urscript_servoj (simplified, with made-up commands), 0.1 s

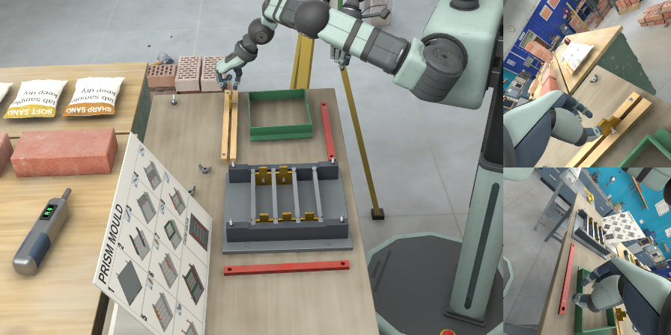R joints 144 24 44 131 8 -13 -64, 342 -1 149, 0 0 -100, 10 99 0, 8, tips 13 24 105, 13 54 105, 5 36 62, -8 34 55. L joints 112 6 53 69 63 5 -2, 642 115 84, 1 0 -100, -92 -40 -1, 10, tips 13 -23 104, 13 -56 105, 6 -37 62, -8 -33 56. Torso joints 720. Base. Camera -108 1526 1065, 34 -70 -63, -91 -41 -5
right: servoj([2.5209, 0.4143, 0.7687, 2.2910, 0.1438, -0.2183, -1.1215])
right: rq_move(228)
right: set_thumb([0.013, 0.024, 0.105])
right: set_index([0.013, 0.054, 0.105])
right: set_middle([0.005, 0.036, 0.062])
right: set_ring([-0.008, 0.034, 0.055])
left: servoj([1.9547, 0.1022, 0.9258, 1.2096, 1.0921, 0.0896, -0.0417])
left: rq_move(223)
left: set_thumb([0.013, -0.023, 0.104])
left: set_index([0.013, -0.056, 0.105])
left: set_middle([0.006, -0.037, 0.062])
left: set_ring([-0.008, -0.033, 0.056])
set_torso([0.720])
set_base([0.000, 0.000, 0.0000])

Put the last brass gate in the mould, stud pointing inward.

right: rq_move(229)
left: servoj([1.9197, 0.1037, 0.9091, 1.2156, 1.0543, 0.1215, -0.0412])
left: rq_move(222)
set_base([0.000, 0.000, -0.0004])
